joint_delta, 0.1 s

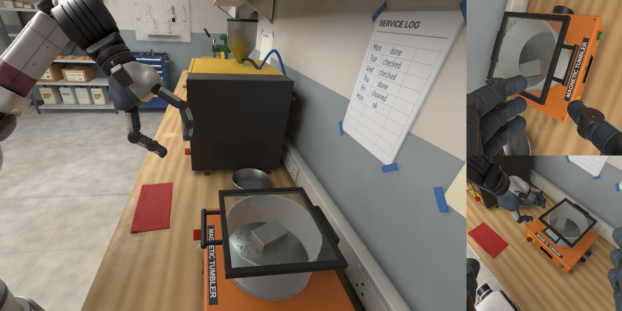R joints 145 52 110 110 119 86 -64, 347 -134 608, 61 50 -61, 72 -67 17, 126, tips 0 -75 145, 23 74 147, 0 74 147, -23 74 147. L joints 145 32 63 111 -75 -54 84, 531 60 382, 55 -27 -79, -83 -22 -51, 40, tips 0 33 145, 23 -25 146, 0 -25 146, -23 -25 146. Torso joints 267. Camera 592 -328 575, 12 85 -51, 99 -11 4

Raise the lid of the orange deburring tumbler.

R499502500502500499500500 L483400477466443490527490t500488497i500504499m500504499r500504499
